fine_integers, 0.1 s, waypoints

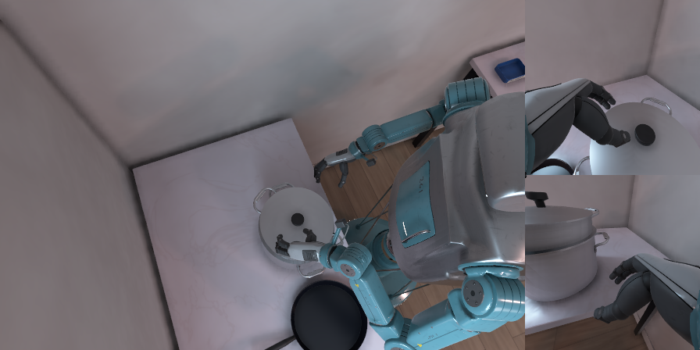R 315 -162 81, 11 61 -79, 98 -18 0, 65, tips 15 7 125, 21 86 125, 4 87 126. L 444 84 262, 22 -58 -79, -93 -37 1, 61, tips 15 -9 124, 21 -85 125, 4 -85 125. Base. Camera 513 338 1380, 3 -36 -93, -100 -8 0
31506,-16157,8086,-20200,-16794,-6947,6468,1489,675,12454,2081,8618,12542,369,8666,12572,44422,8399,26191,21989,-14916,7500,6050,1482,-942,12436,2126,-8479,12496,444,-8506,12502,0,0,0

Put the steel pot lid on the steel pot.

31476,-16166,7998,-20108,-16964,-6918,6464,1500,584,12452,2076,8600,12542,373,8664,12573,46918,15012,28591,21862,-15326,7282,6063,1489,-955,12439,2121,-8486,12493,438,-8484,12477,21,2,-4
